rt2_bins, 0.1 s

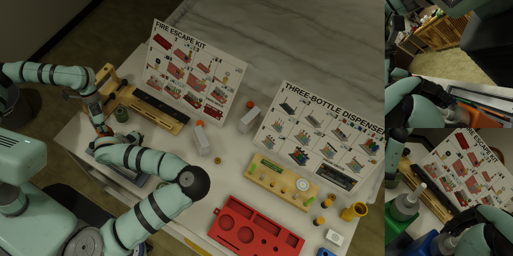R 430 -74 152, 0 0 -100, 100 0 0, 24, tips 9 21 104, 20 57 105, 6 59 105. L 430 75 154, 0 0 -100, 49 87 0, 24, tips 16 -21 105, 20 -58 105, 4 -56 105. Base. Camera 159 -490 1192, 38 24 -89, 54 -84 0

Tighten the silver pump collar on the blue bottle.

0 128 128 129 128 128 119 227 129 130 127 128 128 128 128 127 128 128 128 128 128 128 119 230 128 126 127 128 129 128 128 129 128 128 128 128
